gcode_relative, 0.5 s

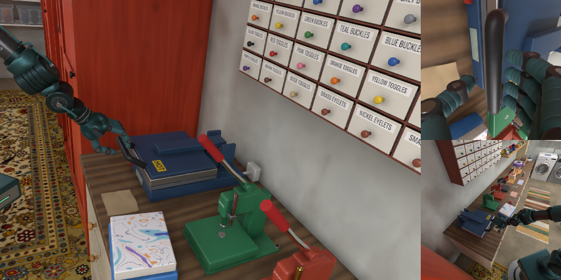R 467 326 172, 46 48 -74, 52 53 67, 36, tips 0 -30 145, 35 25 147, 12 25 147, -12 25 147, -35 25 147. Camera 1000 -529 734, -22 86 -46, 94 30 12

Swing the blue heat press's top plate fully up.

G91 G1 X12.7 Y12.1 Z-19.1 A0.0 B0.0 C0.0 S5.6
M100 (thumb) 0.0 19.7 -8.4
M100 (index) 0.0 -8.8 -2.7
M100 (middle) 0.0 -8.9 -2.7
M100 (ring) 0.0 -9.1 -2.8
M100 (little) 0.0 -9.2 -2.8
